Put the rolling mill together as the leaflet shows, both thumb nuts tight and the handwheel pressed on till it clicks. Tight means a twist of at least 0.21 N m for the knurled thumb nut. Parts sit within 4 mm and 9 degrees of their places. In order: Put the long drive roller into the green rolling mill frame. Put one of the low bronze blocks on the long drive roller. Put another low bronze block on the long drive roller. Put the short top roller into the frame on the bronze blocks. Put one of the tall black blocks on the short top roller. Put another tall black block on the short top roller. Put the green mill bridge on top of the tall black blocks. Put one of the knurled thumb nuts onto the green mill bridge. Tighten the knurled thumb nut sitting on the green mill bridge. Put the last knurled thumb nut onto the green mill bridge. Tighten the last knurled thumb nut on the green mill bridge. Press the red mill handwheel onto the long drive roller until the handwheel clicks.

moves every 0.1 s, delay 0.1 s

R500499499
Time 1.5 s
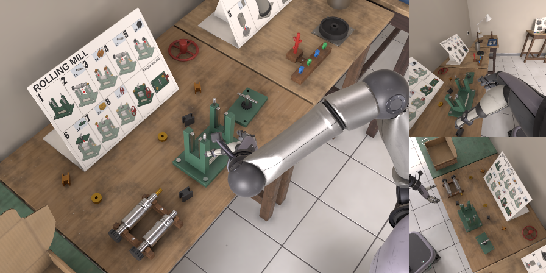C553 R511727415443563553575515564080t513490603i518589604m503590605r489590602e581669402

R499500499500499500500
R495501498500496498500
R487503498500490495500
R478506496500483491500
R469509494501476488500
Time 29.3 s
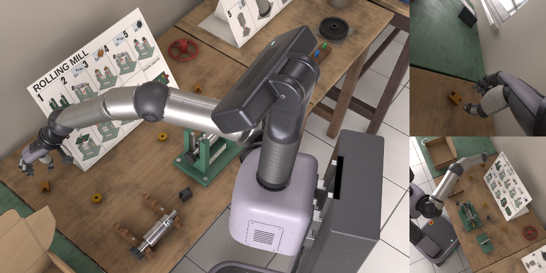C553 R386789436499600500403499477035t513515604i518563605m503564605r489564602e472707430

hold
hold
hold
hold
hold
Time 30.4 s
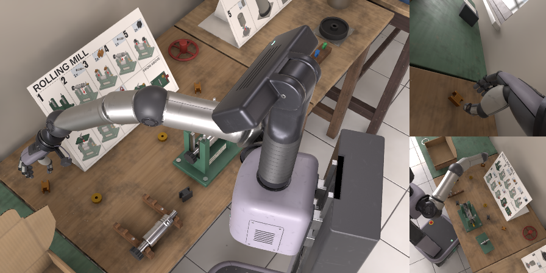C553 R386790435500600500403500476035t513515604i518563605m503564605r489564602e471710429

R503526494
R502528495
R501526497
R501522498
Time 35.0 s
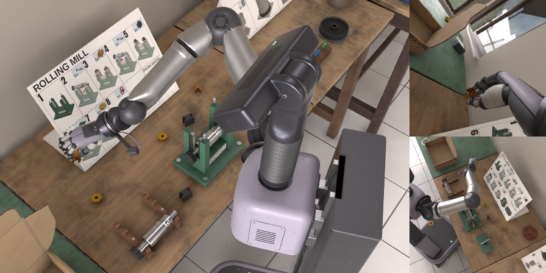C553 R420762432459591503415463463015t512528606i518556607m503556607r489570602e513696478

B448481500
B443480500
B442479499
B444480499
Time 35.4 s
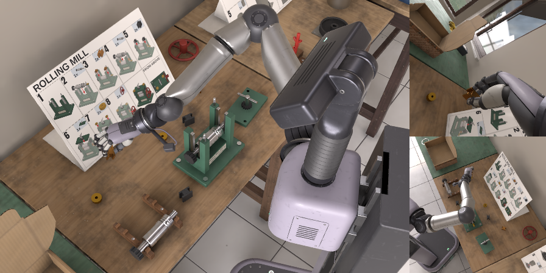C553 R447761434459591503415463463015t512528606i518556607m503556607r489570602e542696481

B450482500
B459485500
B470489500
B484494500
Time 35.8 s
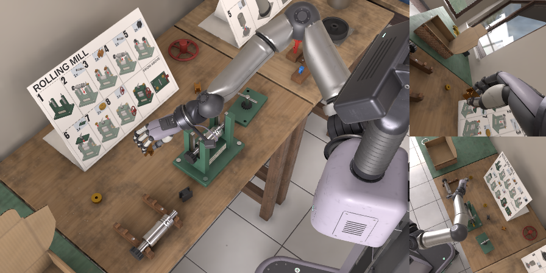C553 R467761437458591503415462464015t512528606i518556607m503556607r489570602e558696483

hold
hold
hold
hold
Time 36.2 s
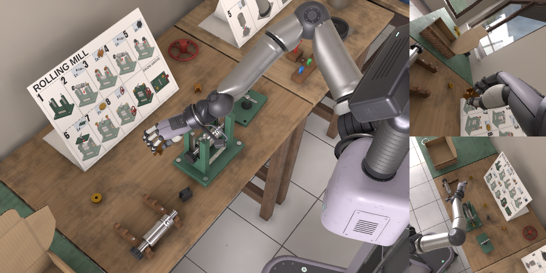C553 R470761437459591503415463464015t512528606i518556607m503556607r489570602e562696483

hold
hold
hold
hold
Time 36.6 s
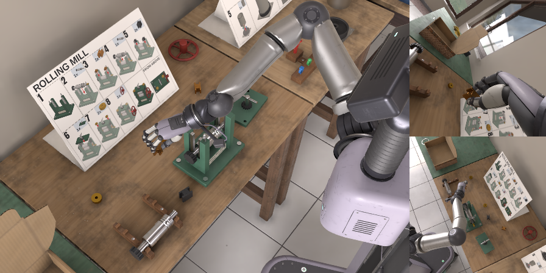C553 R470761437459591503415463464015t512528606i518556607m503556607r489570602e562696484

R508497504500495496500
R518494509500489491500
R531491516500482486500
R540490523501478482500
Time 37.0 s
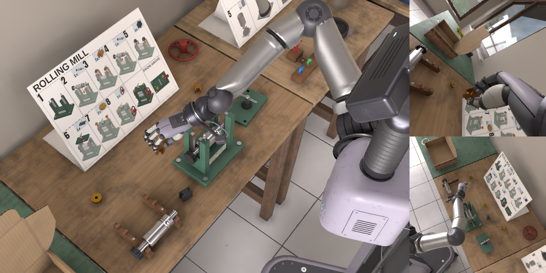C553 R473761438463593501415467459015t512528606i518556607m503556607r489570602e565692482

R545491528503475480500
R545494528505474479500
R537502522505477480500
R526508515505481483500
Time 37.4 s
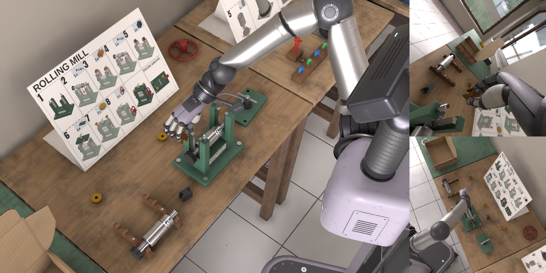C553 R488758447484599496426486434015t512528606i518556607m503556607r489570602e569673466

R514508507504488489500
hold
hold
hold
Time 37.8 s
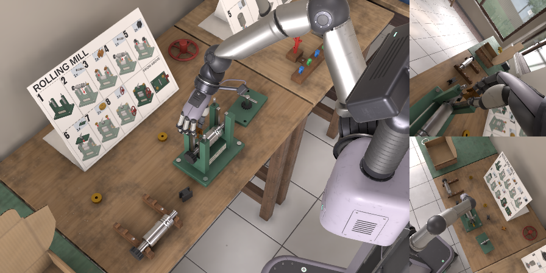C553 R495761452500600500437500422015t512528606i518556607m503556607r489570602e565672461

hold
hold
hold
R499500498
hold
